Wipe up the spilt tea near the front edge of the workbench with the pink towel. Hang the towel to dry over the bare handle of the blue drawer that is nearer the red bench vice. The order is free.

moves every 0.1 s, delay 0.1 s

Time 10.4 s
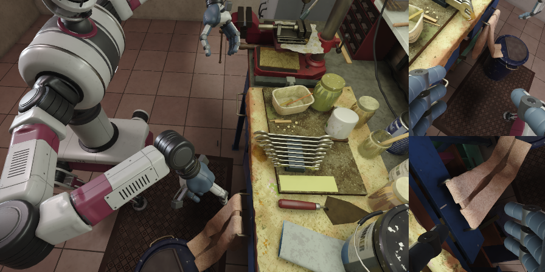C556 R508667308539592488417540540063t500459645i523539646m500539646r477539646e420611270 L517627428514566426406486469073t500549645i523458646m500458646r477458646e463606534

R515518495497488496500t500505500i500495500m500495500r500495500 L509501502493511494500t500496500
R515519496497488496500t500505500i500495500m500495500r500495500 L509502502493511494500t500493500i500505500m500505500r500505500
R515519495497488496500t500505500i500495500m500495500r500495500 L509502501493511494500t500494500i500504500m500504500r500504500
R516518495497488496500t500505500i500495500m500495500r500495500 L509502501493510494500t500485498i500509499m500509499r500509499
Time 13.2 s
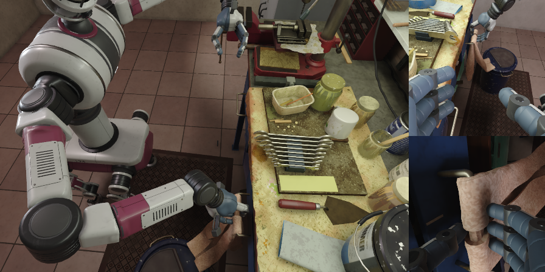C556 R528693304550587496414550507022t500480645i523519647m500519647r477519647e430618274 L524628429501550413400500499052t500535645i523466647m500466647r477466647e466617532

Ri500494500m500495500r500494500
R500500500t500504501i500494500m500495500r500494500
Rt500504500i500494499m500494499r500493499
Rt500505500i500493499m500494499r500493499
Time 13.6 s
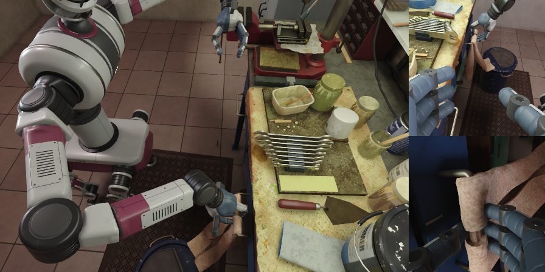C556 R528694304550587496414550507014t500483645i523515648m500514647r477515648e430618274 L524628429501550413400500499052t500535645i523466647m500466647r477466647e466617532

Rt500506500i500493499m500494500r500492499
Rt500502499i500493499m500494500r500497499
Ri500497499m500493499
Rm500491498
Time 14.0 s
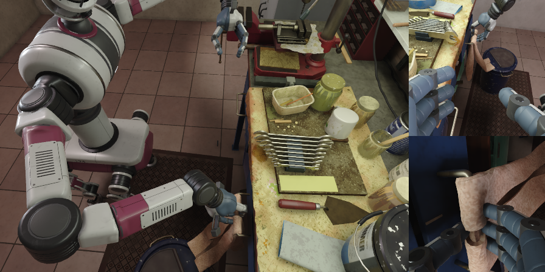C556 R527693304550587496414550507012t500483646i523514648m500512648r477515648e430618274 L524628429501550413400500499052t500535645i523466647m500466647r477466647e466617532

Rt500506498i500495498m500495498r500495498
Rt500511496i500492497m500493497r500492497
Rt500515494i500490496m500491495r500490496
Rt500516494i500489496m500490496r500489496
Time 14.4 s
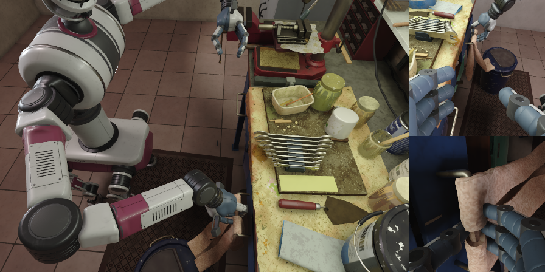C556 R527694304549587496413550507011t500483645i523514648m500512648r477514647e430618274 L524628429501550413400500499052t500535645i523466647m500466647r477466647e466617532

hold
hold
R499497500 L499500494
R498494500 L499500488
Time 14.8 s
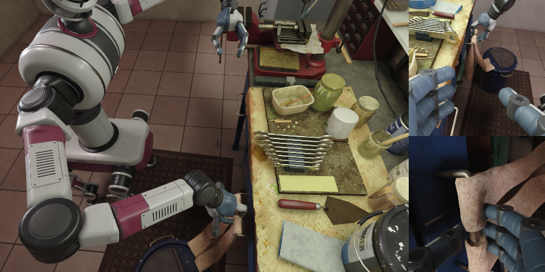C556 R527693304549587496413550507011t500484645i523513648m500512648r477514647e430618274 L524628428501550413400500499052t500535645i523466647m500466647r477466647e467617531

R497492500 L498499484
R496491501 L498499485
R497492501 L499500486
R498491500 L499501485
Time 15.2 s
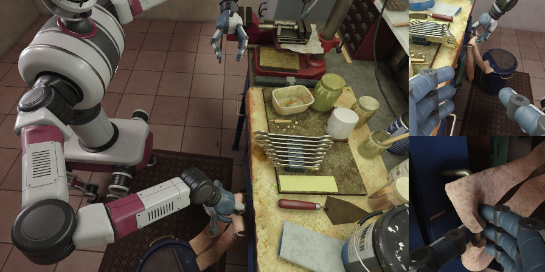C556 R526690304550587496414550507003t500490644i523508646m500511647r477509646e428617273 L523628423501550413400500499052t500535645i523466647m500466647r477466647e469617529

R497486500m500491497 L498500485
R496480501 L498499485
R496475501 L498499485
R497471500m500490496 L498500485
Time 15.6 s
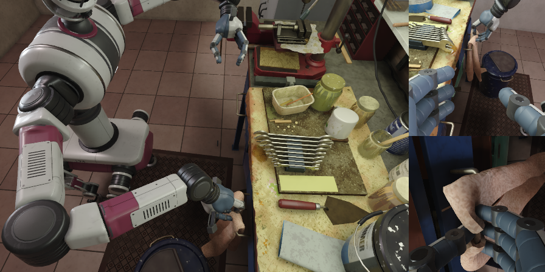C556 R524684304550587496414550507003t500490644i523507645m500510647r477507645e426616272 L523628416501550413400500499052t500535645i523466647m500466647r477466647e471616526

R500463500 L498499486
R502457500r500497499 L498499486
R503453500 L498499486
R503452500 L498500485
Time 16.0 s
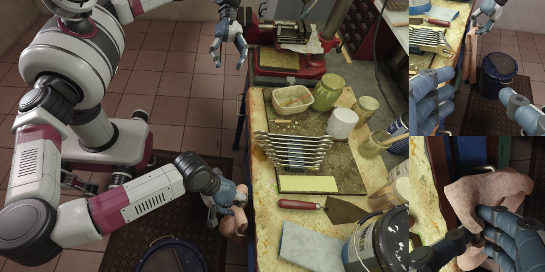C556 R525668304550587496414550507003t500490644i523507645m500510647r477506645e424612272 L522628410501550413400500499052t500535645i523466647m500466647r477466647e474615523

R503451500500500499500 L498499485
R502450500500500498500 L498499486
R500448500500500496500 L498499486
R499446500499500495500 L499499485
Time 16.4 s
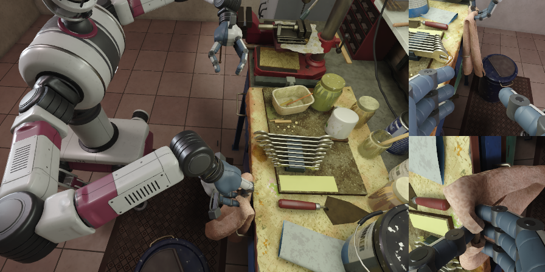C556 R525644304552585496415553507003t500490644i523506645m500510647r477506645e423604272 L521627403501550413400500499052t500535645i523466647m500466647r477466647e477614518

R498446500499500494500e497491501 L498499485
R498446500500500494500 L498500486
R498446500500500494500 L498500486
R499445500499500494500 L499499485
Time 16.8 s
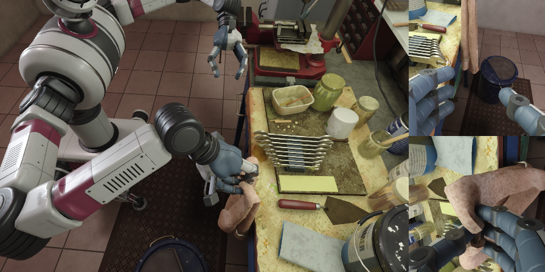C556 R525621304560580496420560506003t500490644i523506645m500510647r477506645e422600273 L521627397501550413400500499052t500535645i523466647m500466647r477466647e479613514

R498446501499501494500 L498499485
R497449502499500494500t500510496e503489504 L498500485
R494453506500500495500e506491505 L499499486
R492459510500500496500e505491505 L499499486
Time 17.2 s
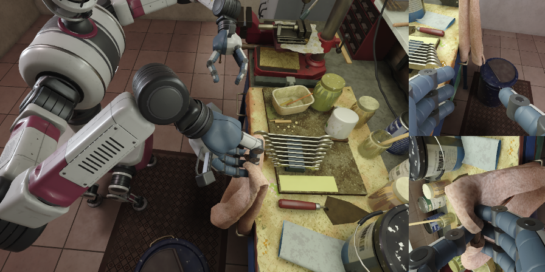C556 R523599305566575495425566506003t500490644i523506645m500510647r477506645e424594275 L520627391501550413400500499052t500535645i523466647m500466647r477466647e481612509

R489464515500500496500i500496499r500497499e506492505 L498499486
R486469518e506493505 L498500485
R485471519499500498500e504487507 L498499485
R485472519499500498500e502485507 L498499485
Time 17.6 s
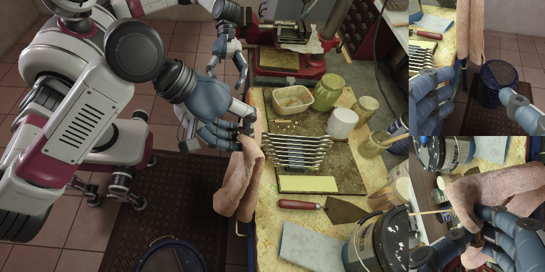C556 R519586311568573495428569506003t500490644i523506646m500510647r477506645e426592277 L519627385500550413400500499052t500535645i523466647m500466647r477466647e483611506

R485475519500500498500i500496498 L498499486500500500500
R486479518r500497499e503490506 L498499485
R487485517500500499500e508495506 L498500485
R489490517 L499500486
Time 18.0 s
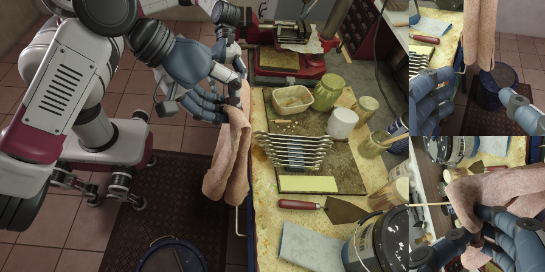C556 R512576319570571494429570506003t500489644i523506645m500510647r477506645e426586280 L518626379500550413400500500052t500535645i523466647m500466647r477466647e485609501

R488492517 L498498486
R488493516 L497498486
R493497510 L499500491
hold
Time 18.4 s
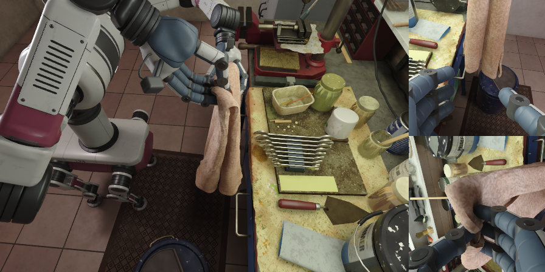C556 R508573326571571494430571506003t500489644i523506645m500510647r477506645e428584282 L518626373500550413400500499052t500535645i523466647m500466647r477466647e486608495

hold
hold
hold
hold
